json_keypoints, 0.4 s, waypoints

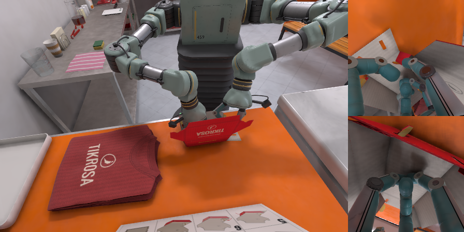R 535 -28 15, 11 28 -95, -99 -6 -13, 5, tips 0 -5 141, 7 5 145, 17 -10 108. L 542 78 65, 44 -12 -89, 87 30 39, 10, tips 0 0 147, 17 -9 108, -17 -10 108. Base. Camera 943 -43 571, -66 -14 -74, -12 99 -8
{"right": {"points": [521.5, -61.3, 129.9, 547.4, -27.3, 17.0, 522.3, -29.0, 13.6], "thumb": [0.0, -4.7, 141.4], "index": [6.6, 4.7, 145.2], "middle": [16.7, -9.7, 108.3]}, "left": {"points": [489.3, 92.9, 172.0, 555.3, 82.8, 71.2, 529.4, 73.8, 59.5], "thumb": [0.0, 0.4, 147.4], "index": [16.6, -9.4, 107.9], "middle": [-16.7, -9.6, 108.4]}, "base": [0.0, 0.0, 0.000]}

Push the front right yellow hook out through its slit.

{"right": {"points": [522.4, -60.5, 123.7, 551.0, -26.5, 11.2, 519.5, -28.5, 7.0], "thumb": [0.0, -4.0, 141.0], "index": [18.3, 4.6, 151.0], "middle": [17.1, -9.3, 108.7]}, "left": {"points": [477.1, 94.3, 192.0, 541.3, 84.8, 90.0, 515.2, 74.9, 78.9], "thumb": [0.0, -0.7, 147.2], "index": [16.8, -9.4, 107.9], "middle": [-16.1, -9.5, 108.7]}, "base": [0.1, 0.1, 0.001]}
